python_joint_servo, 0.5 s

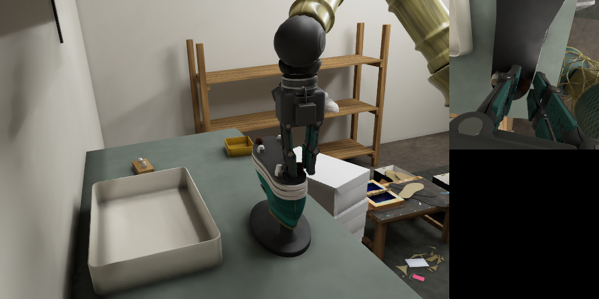R joints 152 27 50 125 -44 -63 146, 513 -42 206, -1 -1 -100, -98 -18 1, 23. Torso joints 516. Base. Camera 581 648 517, 10 -92 -37, -99 -8 -7
arm.servo_j([2.651, 0.469, 0.865, 2.189, -0.765, -1.107, 2.545])
arm.gripper.move(0.023)
torso.move(0.516)
base.move(0.000, 0.000, 0.000)

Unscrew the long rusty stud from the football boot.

arm.servo_j([2.650, 0.469, 0.862, 2.190, -0.767, -1.104, 2.545])
arm.gripper.move(0.001)
